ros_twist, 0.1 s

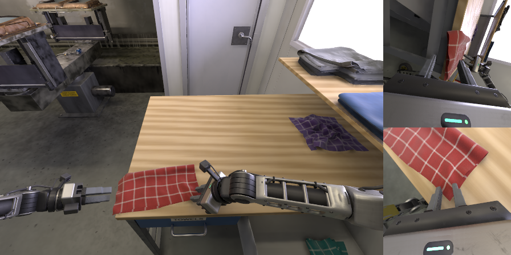R 369 -18 817, 29 52 -81, 88 -48 0, 26. L 376 297 802, 29 -87 -40, 2 -41 91, 54. Base. Head 0 43. Camera 123 0 1360, 73 0 -68, 0 -100 0

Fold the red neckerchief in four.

right_twist: {linear: {x: 0.000, y: 0.000, z: 0.000}, angular: {x: 0.00, y: 0.00, z: 0.00}}
right_gripper: {position: 0.026}
left_twist: {linear: {x: 0.011, y: -0.098, z: -0.004}, angular: {x: 0.01, y: 0.10, z: 0.05}}
left_gripper: {position: 0.054}
cmd_vel: {linear: {x: 0.000, y: 0.000}, angular: {z: 0.00}}
head: {pan: 0.00, tilt: 0.00}
